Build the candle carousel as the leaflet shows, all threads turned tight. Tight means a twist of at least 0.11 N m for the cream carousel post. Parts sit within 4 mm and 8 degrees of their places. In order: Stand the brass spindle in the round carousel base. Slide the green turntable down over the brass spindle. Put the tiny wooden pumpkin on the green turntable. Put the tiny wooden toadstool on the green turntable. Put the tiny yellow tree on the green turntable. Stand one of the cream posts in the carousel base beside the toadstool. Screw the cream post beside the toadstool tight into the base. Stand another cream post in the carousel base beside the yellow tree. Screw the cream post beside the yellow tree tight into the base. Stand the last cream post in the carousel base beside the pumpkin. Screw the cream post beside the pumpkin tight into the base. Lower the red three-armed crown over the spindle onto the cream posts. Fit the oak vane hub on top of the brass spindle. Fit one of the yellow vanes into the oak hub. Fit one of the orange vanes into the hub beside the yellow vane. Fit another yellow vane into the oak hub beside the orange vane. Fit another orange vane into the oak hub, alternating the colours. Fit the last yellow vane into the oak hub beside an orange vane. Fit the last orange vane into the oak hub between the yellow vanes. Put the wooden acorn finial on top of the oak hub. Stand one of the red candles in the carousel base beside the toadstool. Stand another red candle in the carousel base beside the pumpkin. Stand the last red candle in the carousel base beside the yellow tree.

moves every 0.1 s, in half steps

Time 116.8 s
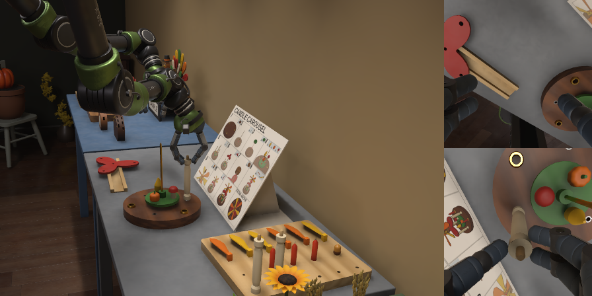C519 R479635607499600499401499487019t500482644i512518646m488518646e437567523 L446614667494599488578497438075t500547645i512454647m488455647e383546616

R501500502502372499500t500497501
R500500500502384499500t500501500i500498500m500499500
R500500500503408498500t500501501i500498501m500498501
R499498498503468498500t500503499i500497499m500498499
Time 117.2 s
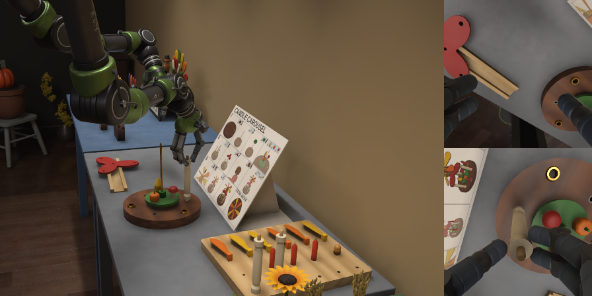C519 R479635607500600499434499425019t500482645i512517646m488518646e436570514 L446614667494599488578497438075t500547645i512454647m488455647e383546616

R499500496502532499500t500513496i500490497m500490497
R499498496500586500500t500522490i500483493m500483493
R502498499500616500500t500521490i500484494m500483494
R502496496500628500500
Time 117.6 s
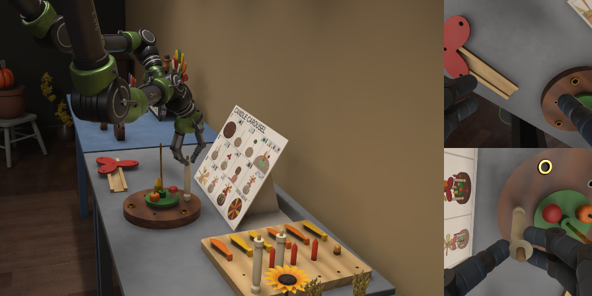C519 R479635607499600500411499454011t500486644i512514645m488515645e436569517 L446614667494599488578497438075t500547645i512454647m488455647e383546616

R502496496500632500500t500517492i500487495m500486495
R499496496499632498500t500515493i500488495m500487495
R499496496499634498500t500514494i500489496m500488496
R498496494499634498500
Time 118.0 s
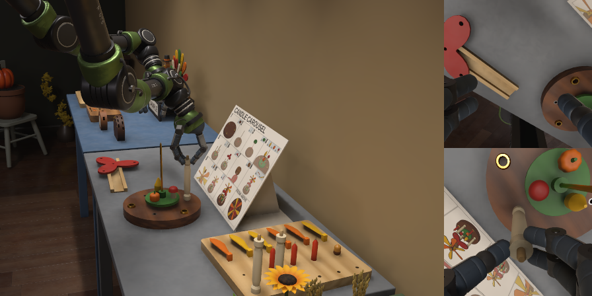C519 R479635606499600501405499532011t500486643i512514645m488515645e438564530 L446614667494599488578497438075t500547645i512454647m488455647e383546616

R498496494499630498500t500510496i500492497m500491497
R498498497497618500500t500504499i500497499m500497499
R498498497497594500500t500499500i500501500m500501500
R499498498497534500500t500498500i500502500m500502500
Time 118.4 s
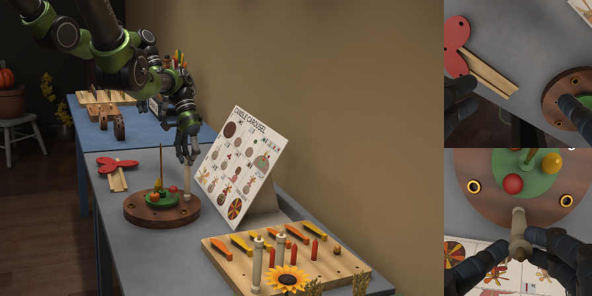C519 R479635606500600501451499587013t500484644i512514645m488515646e443556541 L446614667494599488578497438075t500547645i512454647m488455647e383546616

R499498498498468501500i500502500m500502500
R500498497498414501500
R501496494500386500500
R501496494500374500500
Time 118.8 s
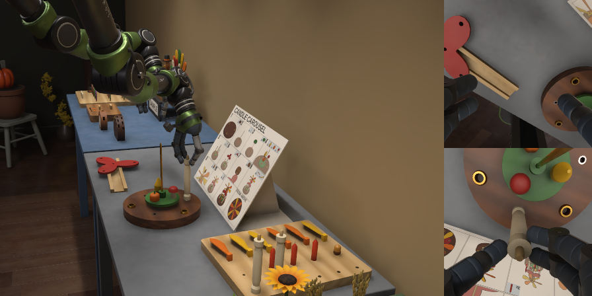C519 R479635606499600500423499563017t500482644i512517646m488517646e441560536 L446614667494599488578497438075t500547645i512454647m488455647e383546616

R500496497500370500500
R502498499499370498500
R503498500500370497500
R501500502502368499500
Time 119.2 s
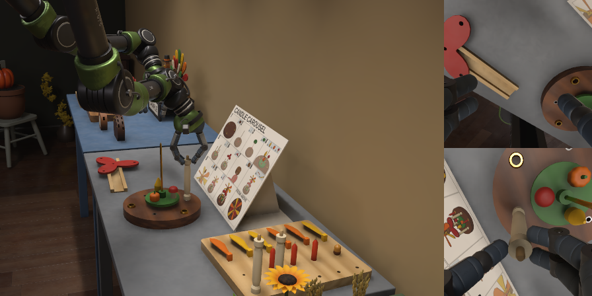C519 R479635607499600499401499488017t500482644i512517646m488517646e437567523 L446614667494599488578497438075t500547645i512454647m488455647e383546616

R501498502503370500500t500497501i500502501m500502501
R500498500502384499500t500501500i500499500m500499500
R499498498503408498500t500506499i500495499m500495499
R499500498503468498500t500516494i500488496m500487496
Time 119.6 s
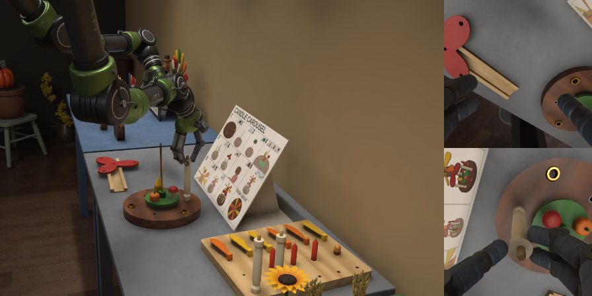C519 R479635607500600499434499425016t500483644i512516646m488517646e436570514 L446614667494599488578497438075t500547645i512454647m488455647e383546616

R499500496502532499500t500523488i500481492m500481492
R500500497500586500500t500520490i500483493m500483493
R500498497500614500500t500519491i500485494m500484494
R502498496500628500500t500517493i500486495m500486495
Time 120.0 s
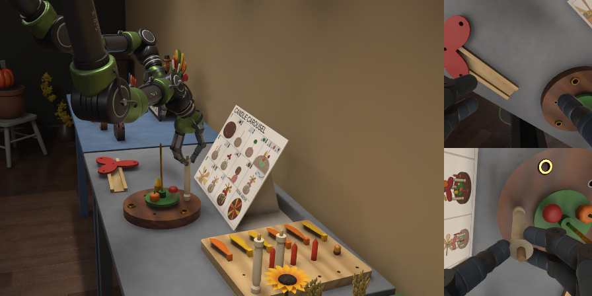C519 R479635607499600500412499453011t500486643i512514645m488514645e436569517 L446614667494599488578497438075t500547645i512454647m488455647e383546616

R501496494500632500500t500516493i500487495
R499496496499634498500t500515494i500488496m500487495
R499498496499634498500t500514494m500488495
R498498494499634498500t500513495i500489496m500488496
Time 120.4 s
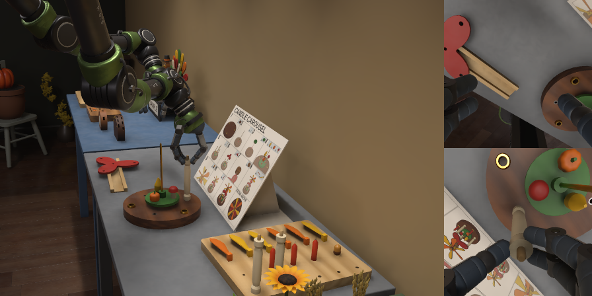C519 R479635606499600501405499533011t500486643i512514645m488515645e438564530 L446614667494599488578497438075t500547645i512454647m488455647e383546616

R498498494499630498500t500510496i500492497m500491497
R498498497497618500500t500503499i500497499m500497499
R498500497497594500500t500499500i500501500m500501500
R499500498497534500500t500498500i500502500m500502500
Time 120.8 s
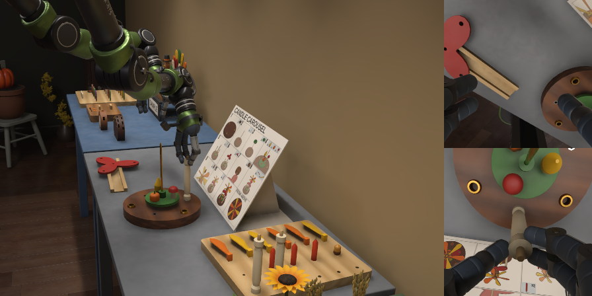C519 R479635606500600501451499587013t500484644i512514646m488515646e444556541 L446614667494599488578497438075t500547645i512454647m488455647e383546616

R499500498498468501500i500503500m500502500
R500498497498414501500m500502500
R501496494500386500500i500501500
R501496494500374500500
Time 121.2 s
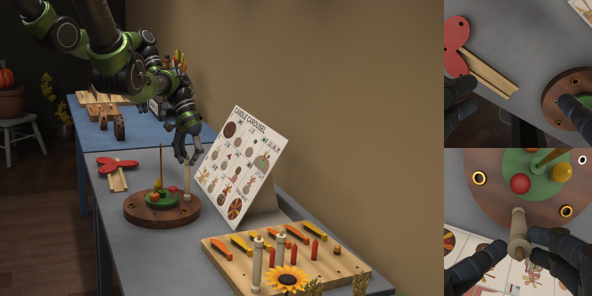C519 R479635606499600500423499563018t500482644i512517646m488517646e441560536 L446614667494599488578497438075t500547645i512454647m488455647e383546616

R500496497500370500500
R502496499500368497500
R503498500502368499500
R501500502502370499500
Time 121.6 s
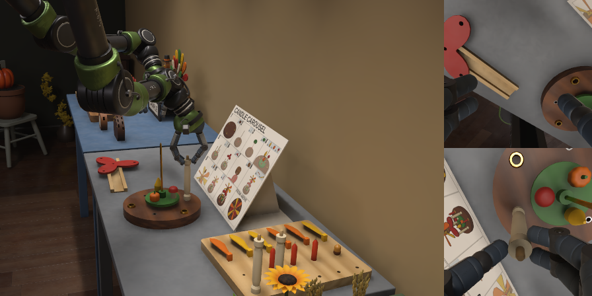C519 R479635607499600499401499487018t500482644i512517646m488518646e437567522 L446614667494599488578497438075t500547645i512454647m488455647e383546616

R501500502502372499500t500497502i500502501m500501501
R500500500502384499500t500500501i500499500m500499500
R499498498503408498500t500506498i500494498m500494498
R499498498503468498500t500502500i500498500m500498500
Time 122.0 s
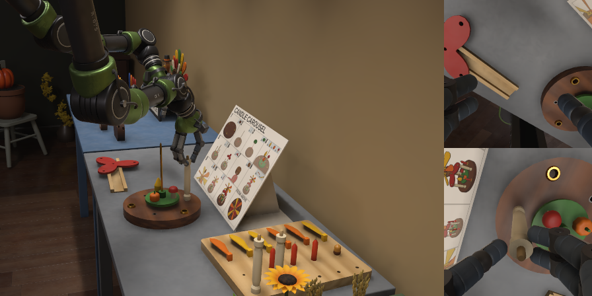C519 R479635607500600499434499425017t500483645i512517646m488517646e436570514 L446614667494599488578497438075t500547645i512454647m488455647e383546616

R499500496502532499500t500506498i500496499m500496499
R500498497500586500500t500514494i500490496m500489496
R500498497500614500500t500522489i500483493m500482493
R502498496500628500500t500520491i500486495m500485494
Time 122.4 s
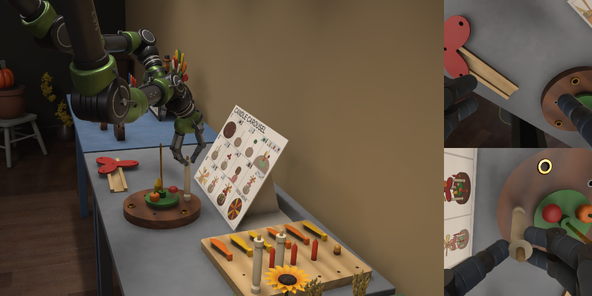C519 R479636607499600500411499454012t500485643i512514645m488514645e436569517 L446614667494599488578497438075t500547645i512454647m488455647e383546616

R502496496499632498500
R501496494499632498500t500517493i500488496m500486495
R499496496499632498500t500516493m500487495
R498496494499632498500t500514494i500489496
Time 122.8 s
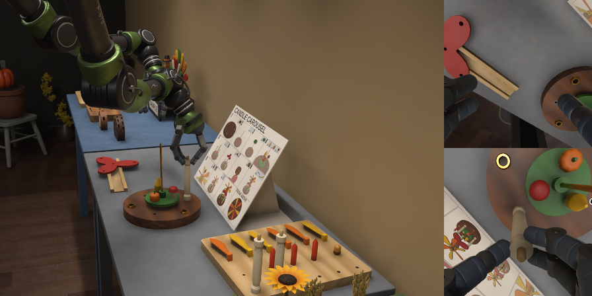C519 R479636606499600501405499533011t500486643i512514645m488515645e438564530 L446614667494599488578497438075t500547645i512454647m488455647e383546616

R497498495497630500500t500511496i500492497m500491497
R498498497497618500500t500504499i500497499m500497499
R496498498498600501500t500500499i500501500m500501500
R499498498498564501500t500500499
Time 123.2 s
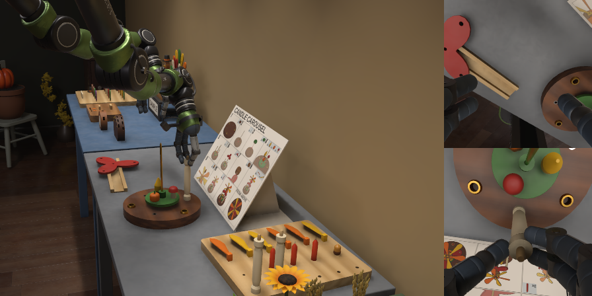C519 R479636606501600501452500588013t500484644i512514645m488515646e444556542 L446614667494599488578497438075t500547645i512454647m488455647e383546616

hold
Rt500502500i500499500m500499500
R498498497t500497502i500502501m500501501
Rt500501500i500499500m500498500
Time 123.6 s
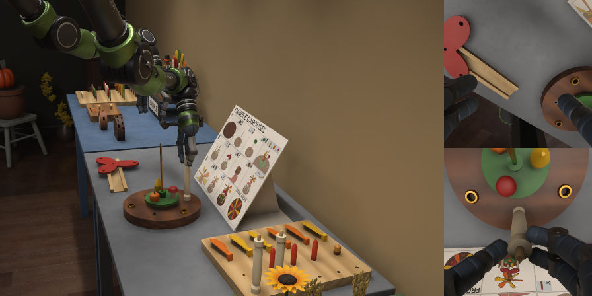C519 R479636606500600500464500593017t500482645i512516646m488516646e445554544 L446614667494599488578497438075t500547645i512454647m488455647e383546616

R498498497500500500500t500505499i500496499m500495499
Rt500506498i500495499
R500498497500484500500t500504499i500496499m500496499
R500498497500454500500t500500499i500501500m500501500
R499498496500420500500t500496501i500504501m500504501
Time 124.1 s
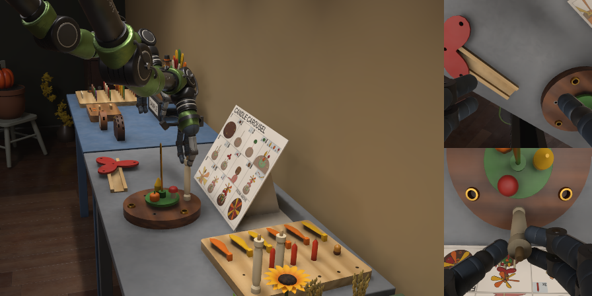C519 R479636606500600500454500589014t500483644i512515646m488515646e444555543 L446614667494599488578497438075t500547645i512454647m488455647e383546616

R499498496500394500500t500495501i500505501m500506501
R501496494500378500500t500495501i500505500
R503496498502370499500t500498501i500503500m500503500
R502498499502368499500
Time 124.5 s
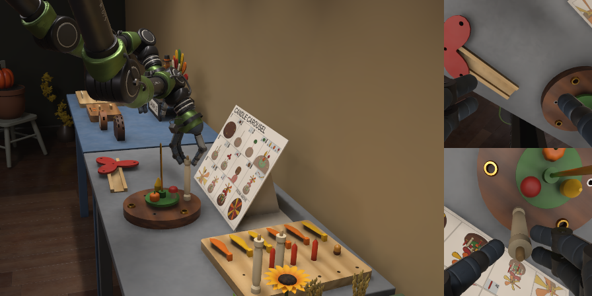C519 R479635606499600500407499538025t500478645i512520646m488520647e439563531 L445614667494599488578497438075t500547645i512454647m488455647e383546616

R502498499502368499500
R500498500502370499500
R501498502502370499500
R501500502502378499500t500503499i500499500m500498500
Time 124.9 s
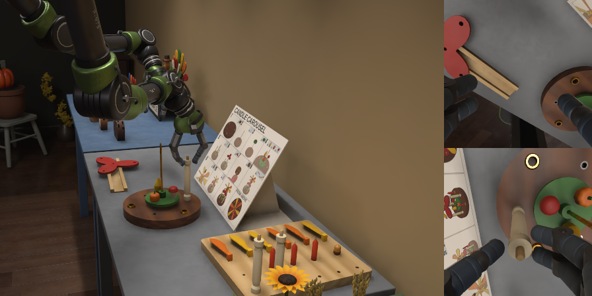C519 R479635607499600499409499458025t500478646i512520646m488520647e436569518 L446614667494599488578497438075t500547645i512454647m488455647e383546616

R500500500502390499500t500507498i500496499m500495499
R500500497503436498500t500505500i500495500m500495500
R499498496502500499500t500504499i500497499m500496499
R499500496500562500500t500512495i500490497m500490497
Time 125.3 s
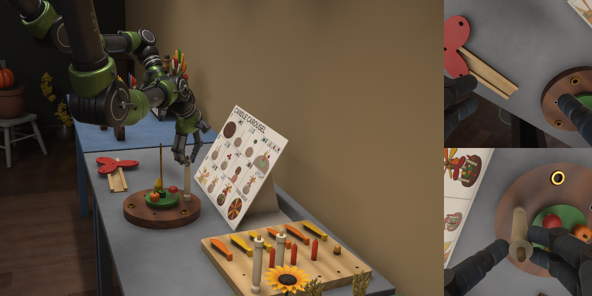C519 R479635607500600500435500424016t500483645i512517646m488517646e436570513 L446614667494599488578497438075t500547645i512454647m488455647e383546616

R500498497500602500500t500514494i500490497m500489496
R502498499500624500500t500507497i500496499m500495498
R500496497500630497500t500508497i500496499m500495498
R499496496500632497500m500494498
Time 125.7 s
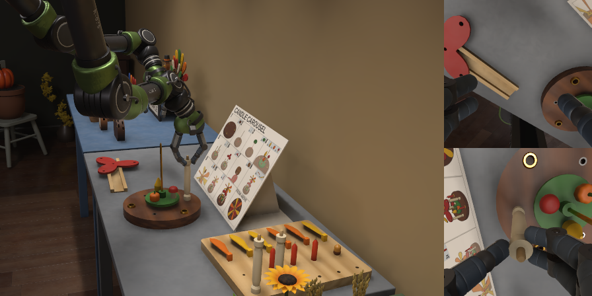C519 R479636607499600500402499483013t500485644i512515645m488515646e436567522 L446614667494599488578497438075t500547645i512454647m488455647e383546616

R499496496499632498500t500509497i500494498m500493498
R498496494500632500500t500511496i500493498m500492497
R498496494500632500500m500491497
R497498495499624498500t500506498i500496499m500495499
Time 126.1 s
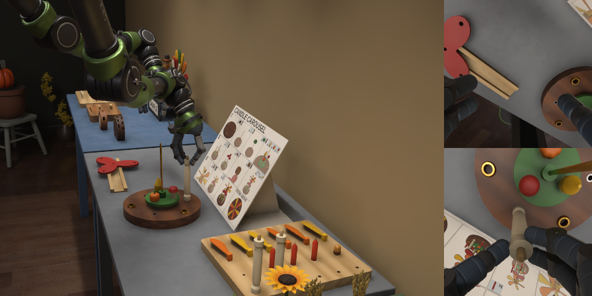C519 R479636606500600501420499560012t500485644i512514645m488515646e440561535 L446614667494599488578497438075t500547645i512454647m488455647e383546616

R498498497497610500500t500499500i500501500m500500501
R499498498497564500500t500498500m500501500
R499498498498498501500t500498500i500503500m500503500
R499498498500438500500t500498500
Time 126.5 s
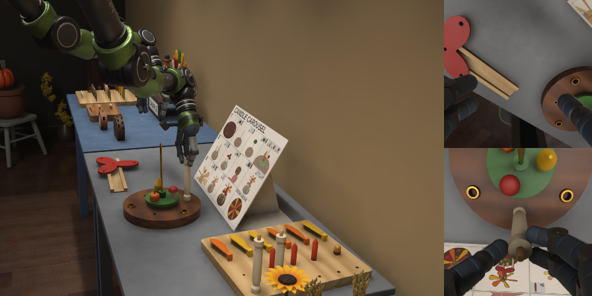C519 R479636606500600500453500588016t500483645i512516646m488517646e444555543 L446614667494599488578497438075t500547645i512454647m488455647e383546616

R500498497501398502500
R502496496500378500500
R502496496502370499500
R503498498502368499500
